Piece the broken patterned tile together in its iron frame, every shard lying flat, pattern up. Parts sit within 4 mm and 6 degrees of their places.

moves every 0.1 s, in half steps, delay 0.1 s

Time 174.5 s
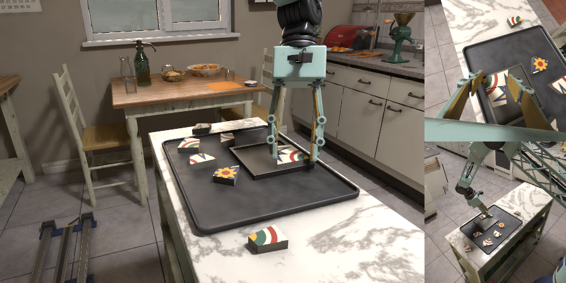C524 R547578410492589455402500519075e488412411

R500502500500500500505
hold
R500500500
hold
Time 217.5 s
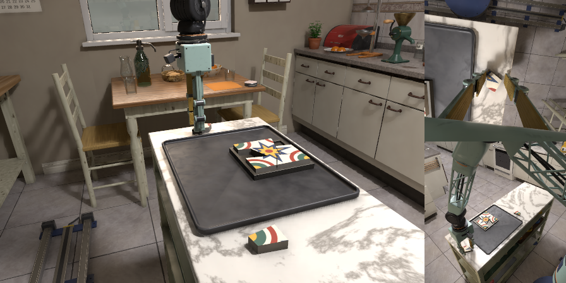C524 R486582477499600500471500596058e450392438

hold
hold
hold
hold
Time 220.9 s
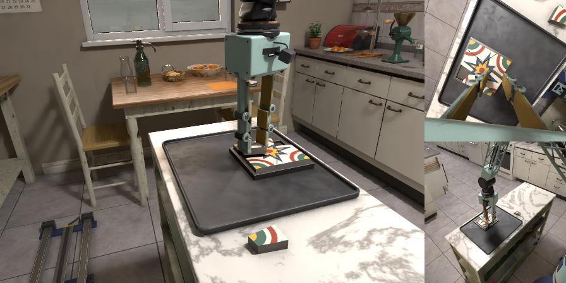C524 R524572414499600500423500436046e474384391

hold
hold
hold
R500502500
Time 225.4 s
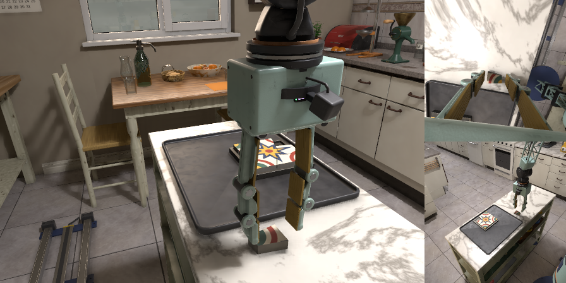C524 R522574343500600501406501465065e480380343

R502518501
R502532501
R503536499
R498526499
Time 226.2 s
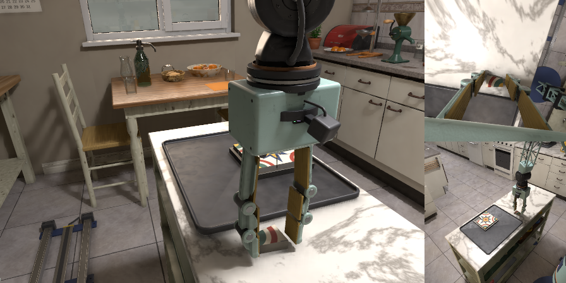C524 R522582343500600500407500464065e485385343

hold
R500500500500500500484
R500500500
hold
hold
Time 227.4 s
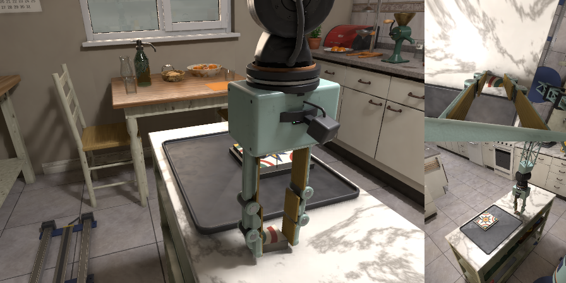C524 R523580343500600500407500464052e484384343

R502436518500510500500
R508452539499520502500
R516474568499536502500
R519490589501550503500
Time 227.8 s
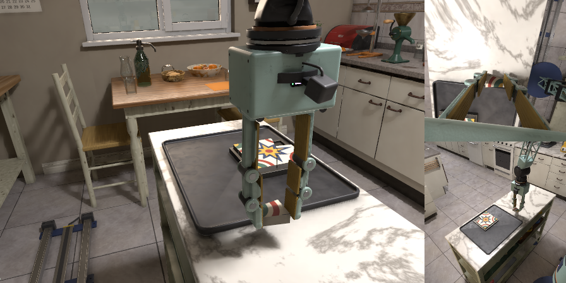C524 R524570350500600499402500479052e477377349

R522502602502556501500
R522504605503558499500
R521504604503558499500
R523504603504556498500
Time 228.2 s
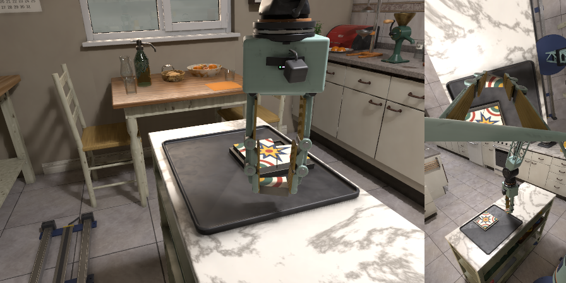C524 R528570371500600498402500519052e478379364

R523504603503556499500
R522502605504558498500
R522504605504558498500
R521504604504558498500
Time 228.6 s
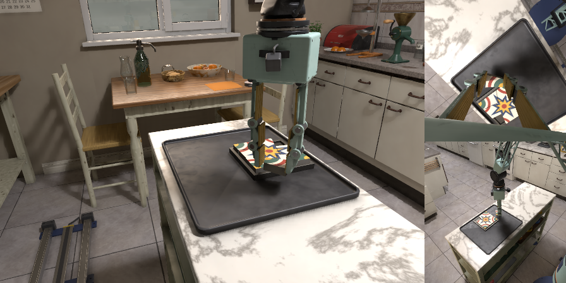C524 R532571393500600498418501557052e478383378

R522504605503558499500
R524504606503558499500
R522504605503556499500
R522504602504556498500
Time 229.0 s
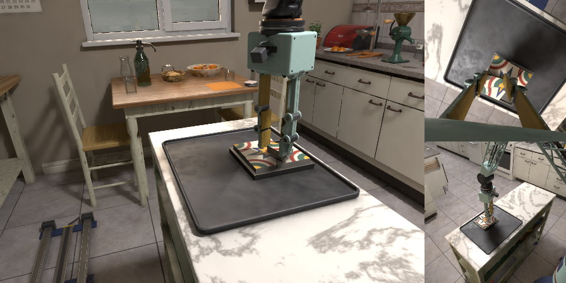C524 R536572414499600498448501586052e478388392

R520502597502552497500
R518504586502546497500
R513504564504534498500
R508502539504522498500
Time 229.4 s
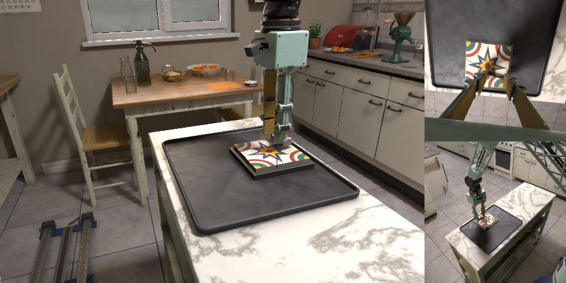C524 R540572433500600498481502598052e478393402

R505500518504510498500
R502500504503504499500
hold
R499500497
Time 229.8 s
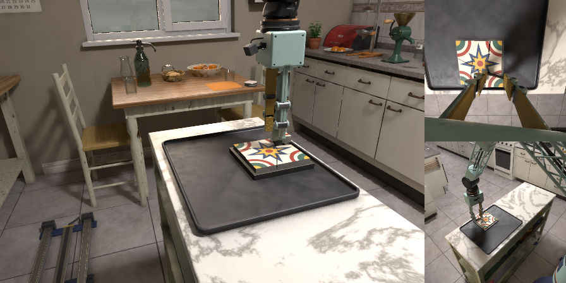C524 R540572434500600500484500599052e478393403

hold
hold
R500502500
R501504498
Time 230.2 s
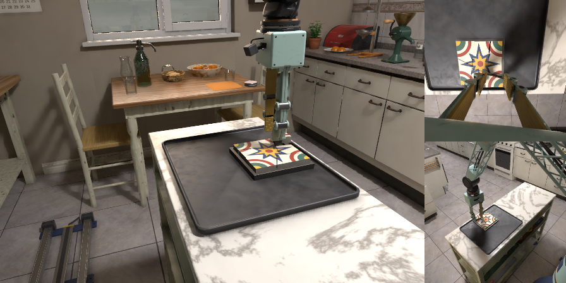C524 R540573434500600500484500599052e478393403

R501508498
R501510498
R500510500
R497508498
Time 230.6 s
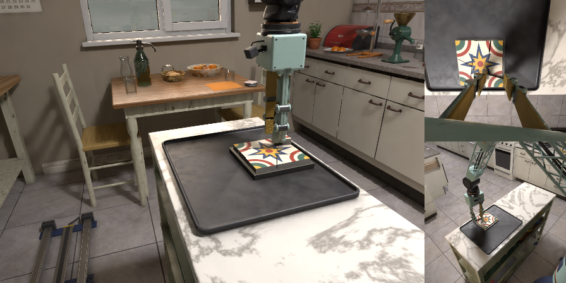C524 R540575434500600500484500599052e479394403

R497508498
R498508496
R501508498
R500506500
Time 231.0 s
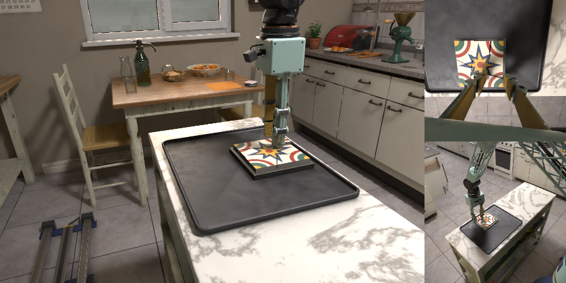C524 R540576433500600500484500599052e479395403

R500504500
R500502500
hold
hold
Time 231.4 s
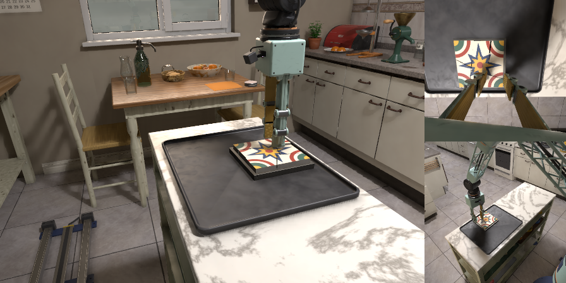C524 R540577433500600499484501599052e480396403

R500502500500500500510
R500502500500500500506
hold
hold
hold
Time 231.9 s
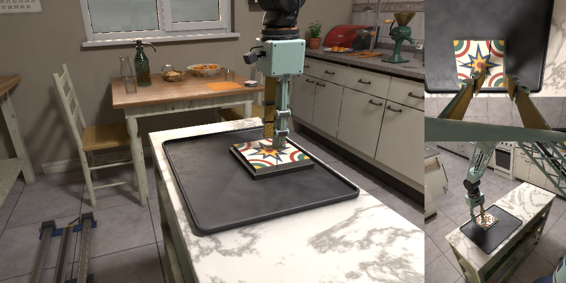C524 R540577433500600499484501599059e480396403

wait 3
R500480500
R500460500
R495444497502500497500
R489446491505500492500
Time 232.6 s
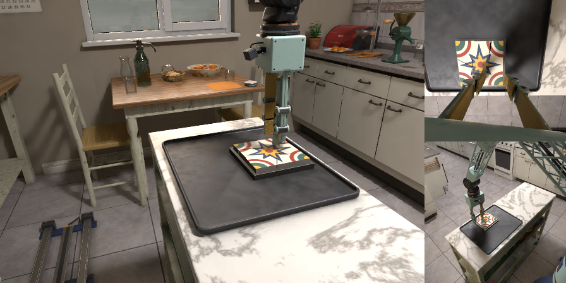C524 R540572433500600500484500599059e476391401

R479446481509500482500
R468444472512500474540
R461444468515500469540
R461448468515500469540
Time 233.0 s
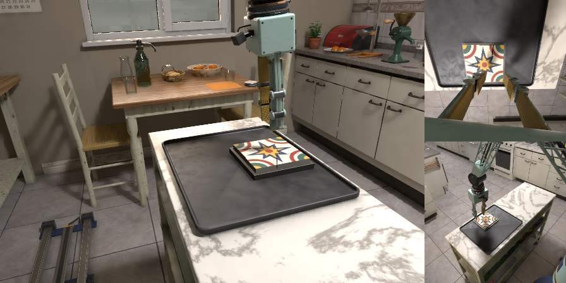C524 R534559428518598509483494598070e464376394

R468460472511500476540
R480472480505500484540
R485482486505500489540
R485480486507500490540
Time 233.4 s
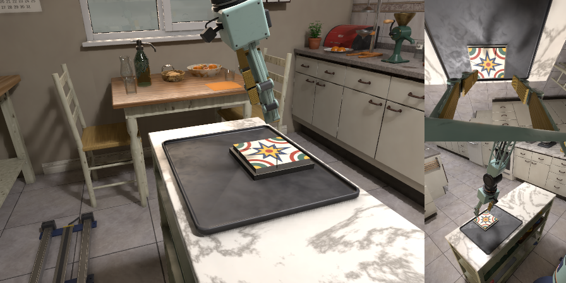C524 R529553424531594515482490598120e456367388

R484482487505500492540
R490484489504500493534
R494490494503500495500
R497496498
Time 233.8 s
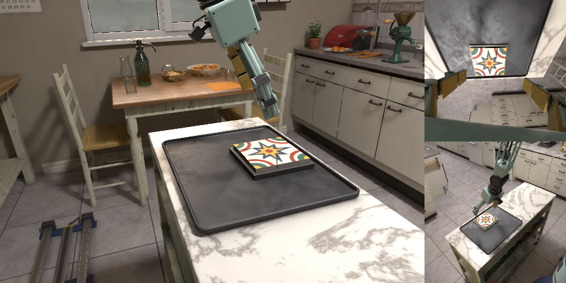C524 R527549421537591519481487597176e453364385

hold
hold
hold
hold
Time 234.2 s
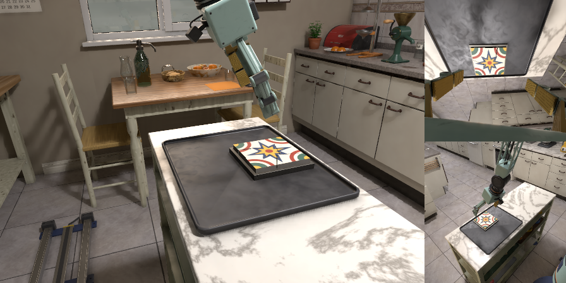C524 R526549421538591519481487597176e452364385

hold
hold
hold
hold
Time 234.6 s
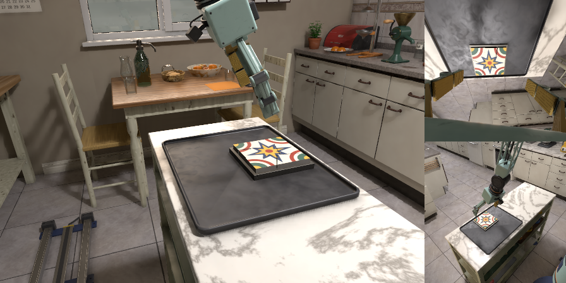C524 R526549421538591519481487597176e452364385

hold
hold
hold
hold
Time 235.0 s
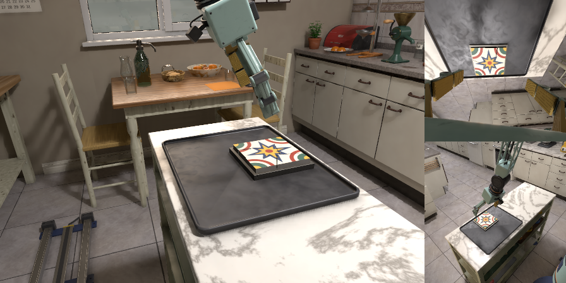C524 R526549421538591519481487597176e452364385

done
